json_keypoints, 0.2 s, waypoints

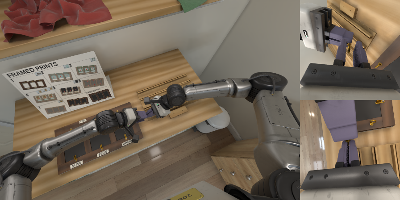R 380 -77 953, -4 71 -71, 100 5 0, 3. L 377 -39 974, 4 -80 -60, -9 59 -80, 19. Base. Head -20 66. Camera 216 -20 1522, 38 -14 -91, -34 -94 0
{"right": {"points": [384.7, -162.1, 1037.3, 368.9, -77.7, 952.7, 391.6, -76.5, 952.6]}, "left": {"points": [372.1, 56.9, 1045.4, 375.1, -27.6, 958.0, 378.5, -50.7, 989.1]}, "base": [0.0, 0.0, 0.000], "head": [-0.348, 1.151]}

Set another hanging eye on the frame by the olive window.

{"right": {"points": [384.9, -161.6, 1038.1, 361.4, -78.3, 952.8, 399.8, -76.6, 952.6]}, "left": {"points": [372.1, 56.9, 1045.4, 375.9, -33.2, 965.6, 377.7, -45.1, 981.6]}, "base": [0.0, 0.6, 0.000]}
